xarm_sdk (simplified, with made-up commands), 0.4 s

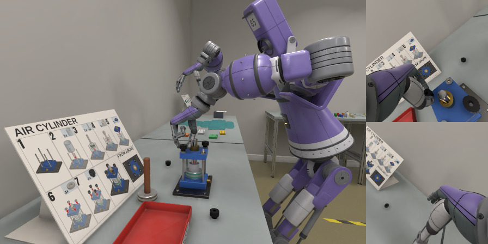R 496 -81 339, 0 0 -100, 100 0 0, 96, tips 15 -12 123, 21 106 124, 4 106 125, -13 107 122. L 520 310 160, -1 1 -100, -96 27 1, 9, tips 17 -30 124, 15 -63 125, 7 -45 63, -10 -43 56. Base. Camera 505 1025 350, 2 -99 -16, -100 -2 0
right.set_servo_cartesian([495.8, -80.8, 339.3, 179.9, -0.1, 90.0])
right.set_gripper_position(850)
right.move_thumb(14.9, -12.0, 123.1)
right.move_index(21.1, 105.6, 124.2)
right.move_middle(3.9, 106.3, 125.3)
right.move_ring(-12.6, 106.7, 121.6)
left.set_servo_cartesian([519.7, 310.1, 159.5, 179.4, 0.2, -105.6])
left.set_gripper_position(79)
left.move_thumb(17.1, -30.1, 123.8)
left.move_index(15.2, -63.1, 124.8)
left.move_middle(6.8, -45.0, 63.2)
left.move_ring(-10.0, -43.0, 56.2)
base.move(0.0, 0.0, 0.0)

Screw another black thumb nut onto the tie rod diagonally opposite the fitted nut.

right.set_servo_cartesian([496.0, -80.5, 339.2, 180.0, 0.0, 90.0])
left.set_servo_cartesian([521.3, 312.8, 159.5, 179.9, 0.0, -140.9])
left.set_gripper_position(0)
left.move_thumb(14.4, -39.4, 120.8)
left.move_index(17.3, -54.2, 122.5)
left.move_middle(6.7, -44.3, 63.8)
base.move(0.0, 0.1, 0.0)
